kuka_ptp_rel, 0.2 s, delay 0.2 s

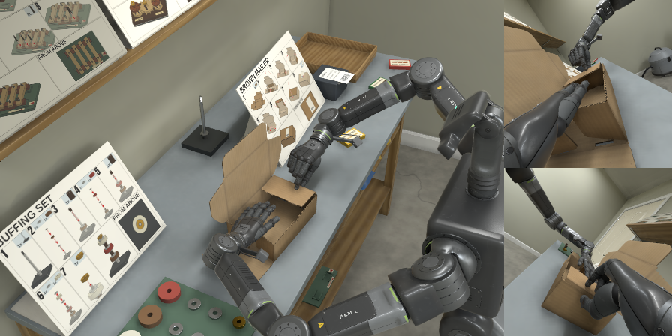R joints 115 41 -129 90 18 42 70, 511 -64 81, 6 58 -81, 6 81 58, 6, tips 14 34 122, 15 67 125, 6 42 72, -10 40 64, -21 39 57. L joints 67 43 -61 77 126 -64 -62, 531 121 7, -8 -45 -89, -19 88 -43, 29, tips 56 -104 74, 27 -144 96, 4 -153 102, -17 -144 97, -40 -123 86. Torso joints 223. Base. Camera -56 1043 1177, 43 -64 -64, -85 -52 -4

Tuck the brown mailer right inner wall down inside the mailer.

R: PTP_REL {A1 0.89, A2 -1.33, A3 -1.11, A4 -0.08, A5 -3.75, A6 -1.03, A7 3.31}
R: GRIP(2.9)
R: SET_thumb({thumb_x 0.4, thumb_y 12.1, thumb_z -1.6})
R: SET_index({index_x 1.2, index_y -8.2, index_z -1.1})
R: SET_middle({middle_x 0.0, middle_y 0.7, middle_z -2.0})
R: SET_ring({ring_x -0.5, ring_y 0.2, ring_z -1.5})
R: SET_little({little_x -0.2, little_y 0.9, little_z -0.8})
L: PTP_REL {A1 0.00, A2 0.02, A3 0.01, A4 0.05, A5 -0.01, A6 0.01, A7 0.03}
L: GRIP(29.1)
